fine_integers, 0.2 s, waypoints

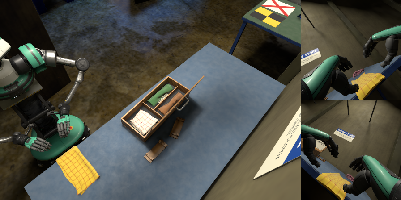R 512 -47 896, 78 40 -48, 43 23 88, 55, tips 15 12 124, 21 82 126, 4 82 125, -13 82 121, -28 84 109. L 510 61 896, 78 -39 -49, -44 22 -87, 55, tips 15 -12 124, 21 -82 125, 4 -82 126, -12 -83 122, -27 -84 110. Base. Camera 1258 85 2069, -40 41 -82, 69 72 2
51232,-4672,89589,11995,19927,11713,5503,1497,1158,12446,2119,8157,12563,371,8165,12544,-1290,8239,12115,-2760,8425,10941,50997,6106,89555,-12228,19848,-11653,5542,1466,-1161,12441,2074,-8191,12529,390,-8215,12558,-1244,-8272,12167,-2701,-8399,10966,0,0,0

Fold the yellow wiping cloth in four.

52480,-4060,85681,11942,19855,11793,5474,1493,1131,12443,2115,8197,12560,374,8156,12541,-1287,8175,12157,-2751,8349,10945,52206,5750,85694,-12201,19736,-11707,5494,1470,-1144,12441,2070,-8207,12530,394,-8218,12554,-1241,-8288,12168,-2705,-8409,10965,-6,-27,5
